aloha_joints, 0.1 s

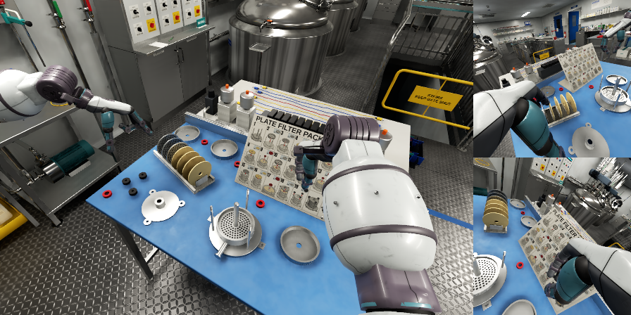R joints 123 69 -84 93 95 -70 -5, 757 -430 252, -9 -6 -99, 86 50 -11, 14, tips 22 40 153, 30 75 155, 6 76 154. L joints 106 65 -67 123 84 -62 46, 636 150 251, -13 -35 -93, -94 35 -1, 83, tips 22 13 152, 22 -128 153, 8 -53 96. Torso joints 436. Base. Camera 243 -471 773, 65 34 -68, 48 -88 2
[1.852, 1.131, -1.170, 2.153, 1.473, -1.078, 0.797, 0.70, 0.022, 0.013, 0.152, 0.022, -0.128, 0.153, 0.008, -0.053, 0.096, 2.143, 1.196, -1.467, 1.625, 1.661, -1.221, -0.096, 0.12, 0.022, 0.040, 0.153, 0.030, 0.075, 0.155, 0.006, 0.076, 0.154, 0.436, 0.000, 0.000, 0.000]

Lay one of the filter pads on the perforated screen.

[1.852, 1.131, -1.170, 2.153, 1.473, -1.078, 0.797, 0.71, 0.022, 0.014, 0.152, 0.022, -0.130, 0.153, 0.008, -0.054, 0.093, 2.142, 1.196, -1.467, 1.625, 1.661, -1.221, -0.096, 0.12, 0.022, 0.040, 0.153, 0.030, 0.076, 0.155, 0.006, 0.076, 0.154, 0.436, 0.000, 0.000, 0.000]
